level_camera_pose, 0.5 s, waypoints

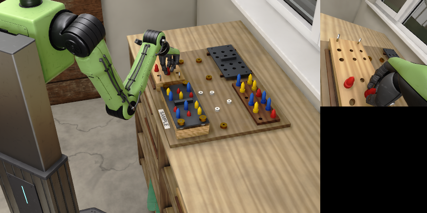R -1 979 1549, 0 100 0, 59 0 81, 12, tips 15 31 125, 24 58 126, 7 59 125, -10 40 61. Base. Camera 1060, -2 60 80, 100 4 0
R500745637500600500559500581012t500500500i500500500m500500500r500500500 B500500500

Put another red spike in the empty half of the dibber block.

R500745637500600500559500581023t500496499i500508500m500507500r500500504
